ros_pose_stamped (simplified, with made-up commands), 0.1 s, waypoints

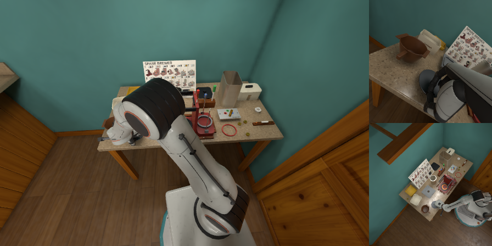R 563 334 26, 0 0 -100, 99 -17 0, 0, tips 26 55 154, 29 77 156, 9 64 89, -14 60 79, -31 59 72. Base. Camera 16 139 785, 62 -15 -77, -24 -97 0
pose: {position: {x: 0.5632, y: 0.3342, z: 0.0257}, orientation: {x: -0.765, y: -0.644, z: 0.000, w: 0.001}}
gripper: {position: 0.0000}
thumb: {thumb_x: 0.0257, thumb_y: 0.0551, thumb_z: 0.1536}
index: {index_x: 0.0290, index_y: 0.0765, index_z: 0.1559}
middle: {middle_x: 0.0093, middle_y: 0.0639, middle_z: 0.0894}
ring: {ring_x: -0.0145, ring_y: 0.0603, ring_z: 0.0795}
little: {little_x: -0.0311, little_y: 0.0593, little_z: 0.0724}
base: {forward: 0.0000, left: 0.0000, turn_left: 0.000}

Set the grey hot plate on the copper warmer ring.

pose: {position: {x: 0.5647, y: 0.3307, z: 0.0400}, orientation: {x: -0.769, y: -0.639, z: 0.003, w: 0.002}}
gripper: {position: 0.0008}
thumb: {thumb_x: 0.0267, thumb_y: 0.0677, thumb_z: 0.1470}
index: {index_x: 0.0293, index_y: 0.0643, index_z: 0.1489}
middle: {middle_x: 0.0094, middle_y: 0.0640, middle_z: 0.0891}
ring: {ring_x: -0.0149, ring_y: 0.0609, ring_z: 0.0788}
little: {little_x: -0.0303, little_y: 0.0590, little_z: 0.0729}
